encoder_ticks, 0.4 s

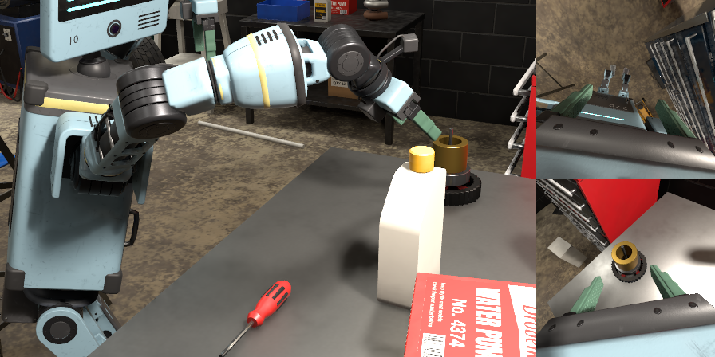R joints 0 130 14 71 -38 55 -20, 556 -537 149, 69 12 -71, 17 -99 0, 83. L joints 153 3 -82 77 -43 107 -95, 296 -43 188, 0 0 -100, 0 -100 0, 110. Torso joints 485. Camera -9 -1593 590, 25 88 -41, 96 -29 -4
2050,3523,2203,2850,1613,2674,1822,83,3793,2086,1111,2928,1557,3264,966,110,485

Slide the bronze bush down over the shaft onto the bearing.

2069,3522,2197,2855,1611,2687,1824,83,3794,2086,1111,2928,1557,3264,966,110,485
